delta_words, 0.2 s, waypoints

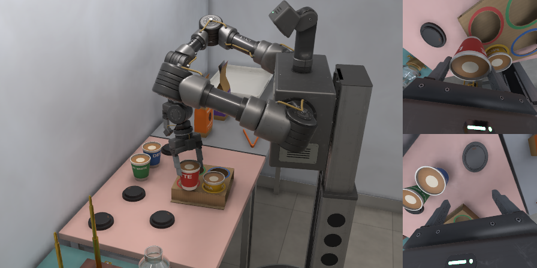R -99 900 1744, 1 100 1, 66 -1 75, 98. L -36 907 1434, 16 95 -25, 83 0 56, 81. Base. Camera 1058, 0 47 88, 100 -1 0

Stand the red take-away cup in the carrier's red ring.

R right 0 L left 5 up 2 away 41 cw 2 close 1 B500500500
